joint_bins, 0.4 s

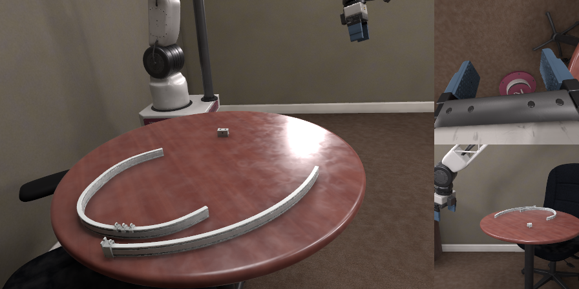R joints -79 12 19 98 -19 39 -156, 221 827 988, 25 20 -95, 91 -38 15, 94. Camera 1381 592 1134, -87 -24 -43, -22 97 -10

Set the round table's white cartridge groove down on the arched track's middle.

144 125 133 131 103 106 134 255
